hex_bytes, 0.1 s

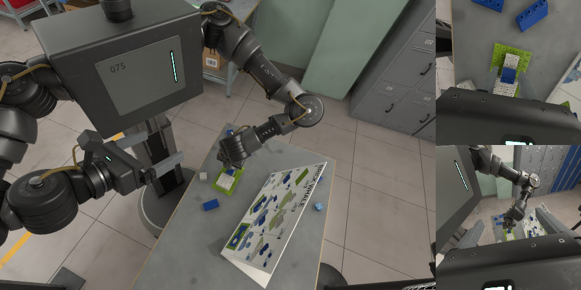R -116 386 265, 63 31 71, 77 -22 -60, 110. L 81 853 482, 8 99 15, 90 0 -44, 43. Base. Camera 1715, 2 82 57, 100 -3 0

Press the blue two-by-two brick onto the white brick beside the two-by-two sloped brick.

8008008008008008000008F17A780182785873F95C800800800
